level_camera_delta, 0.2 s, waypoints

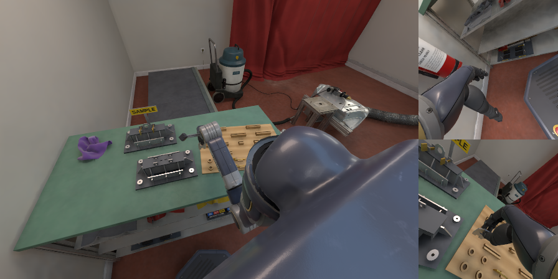R -37 587 512, -2 100 8, -21 -9 97, 0, tips 15 40 124, 23 54 125, 6 53 125, -10 42 56, -22 42 51. L -235 989 -227, 0 100 0, 70 0 -71, 96, tips 15 12 123, 21 -106 124, 4 -106 125, -13 -107 122, -28 -104 102. Base. Head -45 48. Camera 1605, 0 74 67, 100 0 0

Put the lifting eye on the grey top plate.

R452498486500498500500t501519492i498490496m499490495r500500500l501499500 L500500500
